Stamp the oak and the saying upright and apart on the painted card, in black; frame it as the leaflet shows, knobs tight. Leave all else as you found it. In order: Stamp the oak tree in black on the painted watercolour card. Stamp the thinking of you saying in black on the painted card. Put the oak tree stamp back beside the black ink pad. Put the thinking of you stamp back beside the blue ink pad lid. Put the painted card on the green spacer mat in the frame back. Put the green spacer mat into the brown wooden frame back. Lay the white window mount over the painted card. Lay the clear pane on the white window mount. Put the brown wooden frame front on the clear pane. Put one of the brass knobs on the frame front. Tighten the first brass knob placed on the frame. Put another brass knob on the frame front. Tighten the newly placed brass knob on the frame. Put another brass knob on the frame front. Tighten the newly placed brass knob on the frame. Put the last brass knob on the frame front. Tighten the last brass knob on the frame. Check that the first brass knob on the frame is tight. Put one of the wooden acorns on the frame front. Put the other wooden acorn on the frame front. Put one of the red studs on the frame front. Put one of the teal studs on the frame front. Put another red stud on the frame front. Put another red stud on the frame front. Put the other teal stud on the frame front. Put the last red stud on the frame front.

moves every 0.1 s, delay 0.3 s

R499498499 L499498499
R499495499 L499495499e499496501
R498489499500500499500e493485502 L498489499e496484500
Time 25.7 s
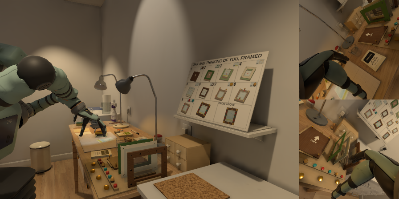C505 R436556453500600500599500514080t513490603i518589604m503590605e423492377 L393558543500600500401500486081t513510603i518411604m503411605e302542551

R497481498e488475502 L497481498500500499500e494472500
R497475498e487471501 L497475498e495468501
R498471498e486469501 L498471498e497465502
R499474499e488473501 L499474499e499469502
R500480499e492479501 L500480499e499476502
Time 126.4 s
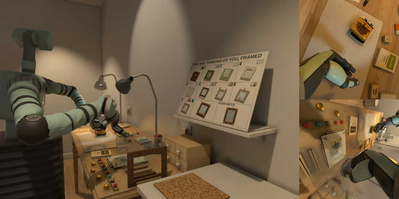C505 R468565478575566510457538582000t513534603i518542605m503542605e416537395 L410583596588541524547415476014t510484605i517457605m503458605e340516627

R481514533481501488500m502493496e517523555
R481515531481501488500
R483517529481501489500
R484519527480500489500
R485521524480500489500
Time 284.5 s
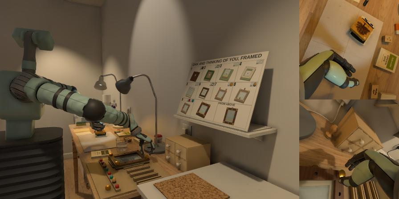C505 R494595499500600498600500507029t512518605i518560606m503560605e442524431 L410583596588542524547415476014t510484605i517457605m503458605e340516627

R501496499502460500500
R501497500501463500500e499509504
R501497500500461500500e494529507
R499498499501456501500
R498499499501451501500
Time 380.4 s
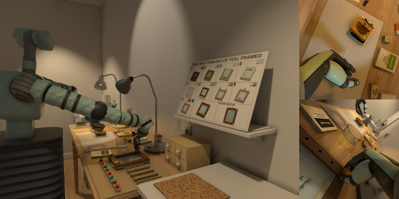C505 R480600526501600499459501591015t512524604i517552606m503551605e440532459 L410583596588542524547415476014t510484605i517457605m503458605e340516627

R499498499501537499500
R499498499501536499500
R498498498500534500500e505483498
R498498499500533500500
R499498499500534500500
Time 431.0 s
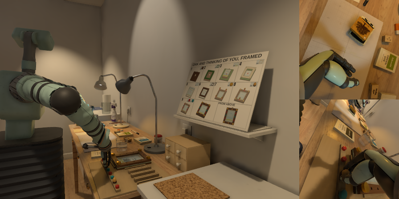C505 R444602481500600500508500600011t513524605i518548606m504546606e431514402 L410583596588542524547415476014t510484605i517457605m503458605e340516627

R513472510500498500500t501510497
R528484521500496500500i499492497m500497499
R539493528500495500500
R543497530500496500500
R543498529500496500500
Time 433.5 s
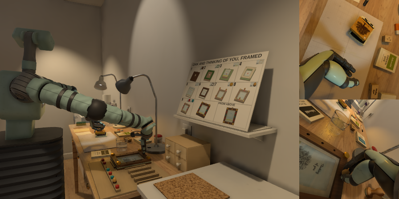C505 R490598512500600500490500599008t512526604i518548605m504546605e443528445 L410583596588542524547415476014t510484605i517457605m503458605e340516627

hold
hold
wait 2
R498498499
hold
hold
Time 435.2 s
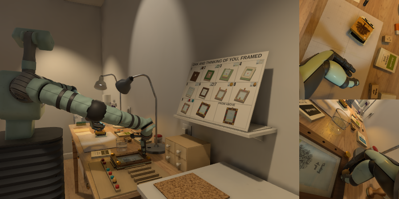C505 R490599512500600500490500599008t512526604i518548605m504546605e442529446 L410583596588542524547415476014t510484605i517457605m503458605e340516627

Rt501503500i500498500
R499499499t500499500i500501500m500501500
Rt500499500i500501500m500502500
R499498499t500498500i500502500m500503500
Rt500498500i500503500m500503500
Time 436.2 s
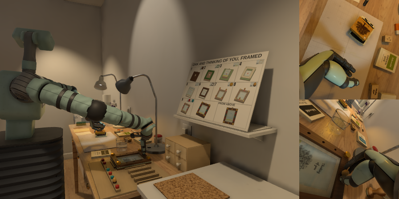C505 R490598512500600500490500600023t512518604i518556605m504554605e443528445 L410583596588542524547415476014t510484605i517457605m503458605e340516627

R488485474
R483490461500502500500
R480496452500504501500
R478498449500504501500
R478499449500503501500
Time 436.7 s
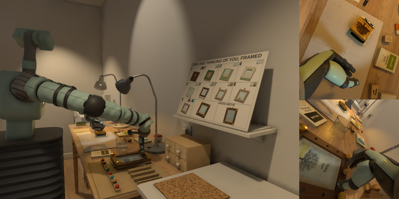C505 R486592501501600500492500600044t512511604i518568605m504567605e443521430 L410583596588542524547415476014t510484605i517457605m503458605e340516627

R478499449500504501500e481486457
R478499449500504501500e479484460
R478499449500503501500
R478498449500503501500
R478498450500504501500
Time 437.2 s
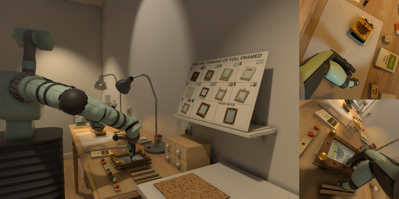C505 R474592473501600500500500600044t512511604i518568605m504567605e432513403 L410583596588542524547415476014t510484605i517457605m503458605e340516627

R479500451500504501500
R483502459500503500500
R487504470
R492503484499501501500
hold
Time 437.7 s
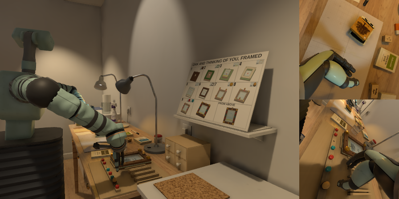C505 R463592447501600500507500600044t512511604i518568605m504568605e418505387 L410583596588541524547415476014t510484605i517457605m503458605e340516627

R499499500
hold
hold
R498506501501500500500t501504500i500497500m500498500
R498513501t501506500i500495500m500495500
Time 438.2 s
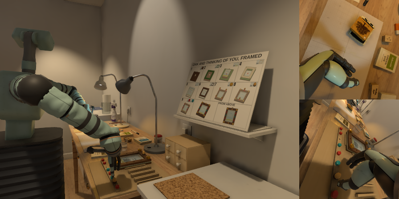C505 R462594443500600499508501600044t512511604i518568605m504568605e417504386 L410583596588542524547415476014t510484605i517457605m503458605e340516627

R499515500
R499514500500500499500t500505500i500495500m500495500
R499511500t500504500i500495500m500496500
R499507501t500504500i500495500m500496500e504505504
R499503500t500504500i500495500m500496500
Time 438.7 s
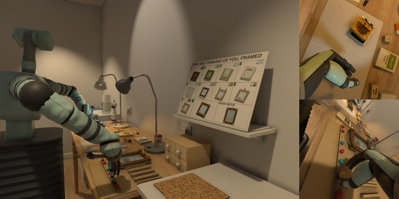C505 R461601443500600500508500600033t513516604i518563605m504563605e417510387 L410583596588542524547415476014t510484605i517457605m503458605e340516627

Rt500504500i500495500m500496500
Rt500504500i500495500m500496500
Rt500504500i500495500m500496500
Rt500504500i500495500m500496500
Rt500504500i500495500m500496500
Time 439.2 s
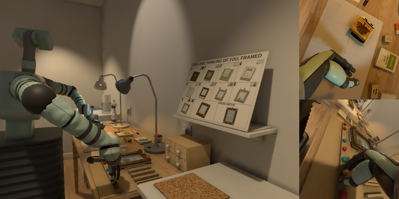C505 R461603443500600500508500600021t513522604i518555605m504557605e418511388 L410583596588542524547415476014t510484605i517457605m503458605e340516627

Rt499499500i500495500m500496500
Ri500494500m500496500
R499497501i500499500m500496501
R499491500m500495500
R499484501500499500500m500495500
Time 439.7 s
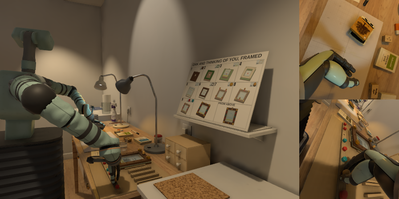C505 R461603443500600500508500600014t513523605i518549606m504551605e418511388 L410583596588542524547415476014t510484605i517457605m503458605e340516627

R498474504500496500500m500494500
R497471512500492500500t500503500i499498500m500499500
R493480529500485500500t501507499i499495499m500499499
R491491543500479500500t500505500i500496500m500498500
R491496549500477500500t500506500i500495500
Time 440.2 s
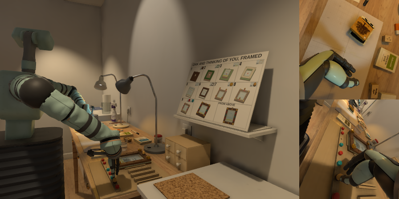C505 R461593446501600500502500600010t512523605i518548606m504544606e418505387 L410583596588542524547415476014t510484605i517457605m503458605e340516627

R490497550500476500500t500504500m500498500e526517528
R490498549500476500500t500505500e527516533
R490498549500477500500t500505500
R489497549500478500500t500505500
R490500545500479500500t500505500
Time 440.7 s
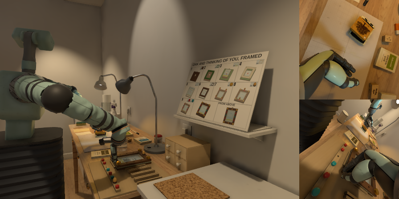C505 R456591472501600500459500591000t513531604i518543606m504542605e430513400 L410583596588542524547415476014t510484605i517457605m503458605e340516627

R492505534500483500500t500504499i500496499m500498500
R494507523500488500500t501507497i500494498m500498499
R497503511501494500500t500503499i500497499m500499500
R499499502501498499500t500503499i499497499
Rt501504499i499497499m500499500
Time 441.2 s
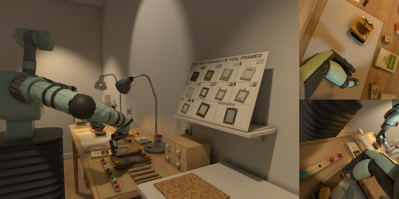C505 R452594493500600500430500571000t513534605i518542606m504541605e439522419 L410583596588542524547415476014t510484605i517457605m503458605e340516627

Rt501504498
Rm500499499
Rt501504499
hold
R499499499
hold
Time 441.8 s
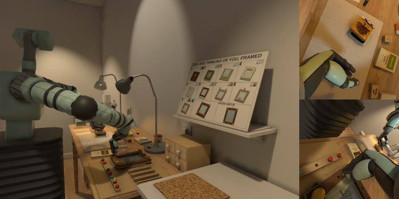C505 R452594494501600501428500570000t512534604i517541605m504541605e439522420 L410583596588542524547415476014t510484605i517457605m503458605e340516627

R500499499
hold
R499499500i500498499
hold
Rt500503498
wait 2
R500497498500501500500
R501493489500505500500t501501500i501503501m500503501
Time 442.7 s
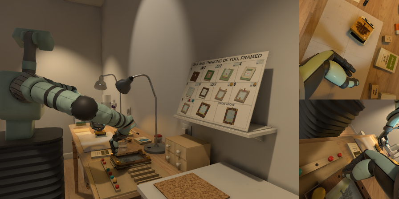C505 R452594494501600501428500570000t512533605i518540605m504541605e439522420 L410583596588542524547415476014t510484605i517457605m503458605e340516627

R503489478500511500500t501491501i501514503m500509501
R505491466500518500500t500480500i501523502m500524501e487483467
R507496457500524501500t500478500i501526501m500521501
R508499454500527501500i500518499m500514499
R508499454500528500500t500492500i499511498m500509499
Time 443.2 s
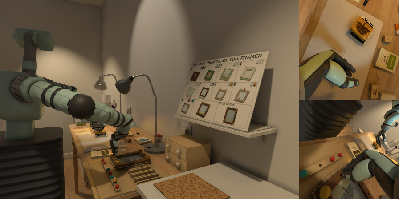C505 R453591487501600500438500578003t512529605i518545606m504546605e436517410 L410583596588542524547415476014t510484605i517457605m503458605e340516627

R508498454500527500500t501498500i499504499
R507499454500527500500
R507499455500527500500
R507500457500526500500
R506504466500521500500
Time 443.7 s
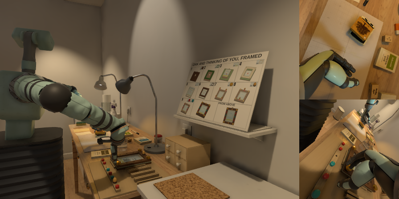C505 R458591461500600500485500599044t512510605i518568606m503567605e422507391 L410583596588542524547415476014t510484605i517457605m503458605e340516627

R503508478499515500500
R501506489499508500500
R500501497
hold
hold
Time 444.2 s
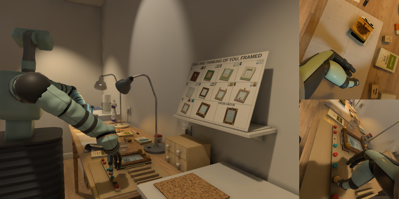C505 R461594443500600500524500597045t513511605i518568606m503568605e415503385 L410583596588542524547415476014t510484605i517457605m503458605e340516627

hold
hold
R499498501
R499498502
hold
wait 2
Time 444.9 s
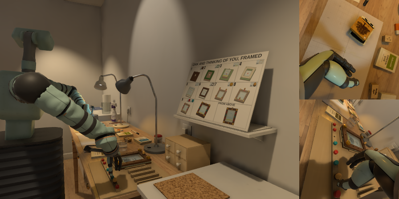C505 R461594443500600500525500597045t513511605i518568606m503568605e415503385 L410583596588542524547415476014t510484605i517457605m503458605e340516627

R499506499t500506500i500495499m500495500e504504503
R500513499501500500500
R500515500t500506500i500495500
R499514499t500505500i500496500m500495500
R499510499t500504500i500496500m500495500
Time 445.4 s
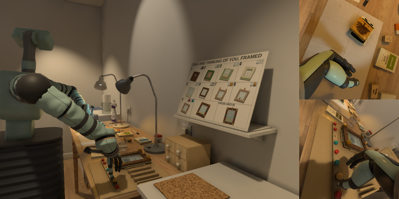C505 R462597443500600500525500597038t513514605i518564605m503565605e416505386 L410583596588542524547415476014t510484605i517457605m503458605e340516627

R499507500t500504500i500495500
R499503500t500504500i500495500m500495500
Rt500504500i500496500m500496500
Rt500505500i500495500m500496500
Rt500505500i500495500m500495500
